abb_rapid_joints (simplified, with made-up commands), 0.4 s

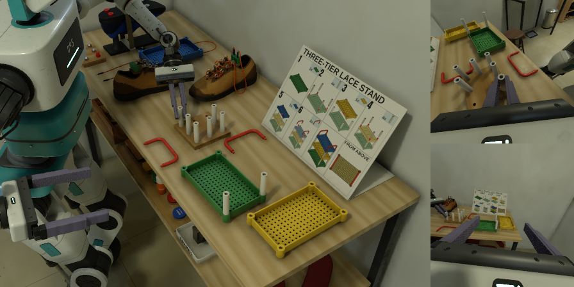R joints -38 15 78 133 -59 77 -52, 283 -387 285, 86 48 -16, 49 -87 1, 128. L joints 57 79 -87 113 -53 34 -77, 390 193 63, 19 -75 -63, -97 -24 0, 16. Torso joints 357. Camera 577 -1042 979, -5 77 -64, 100 5 -1
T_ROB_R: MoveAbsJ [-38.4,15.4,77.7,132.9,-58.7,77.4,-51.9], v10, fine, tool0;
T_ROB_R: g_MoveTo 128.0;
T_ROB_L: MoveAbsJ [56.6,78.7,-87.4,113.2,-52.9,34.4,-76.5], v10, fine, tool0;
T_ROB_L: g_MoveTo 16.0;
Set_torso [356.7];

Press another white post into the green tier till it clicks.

T_ROB_L: MoveAbsJ [58.1,79.8,-86.6,115.0,-54.0,35.6,-73.7], v20, fine, tool0;
T_ROB_L: g_MoveTo 0.3;
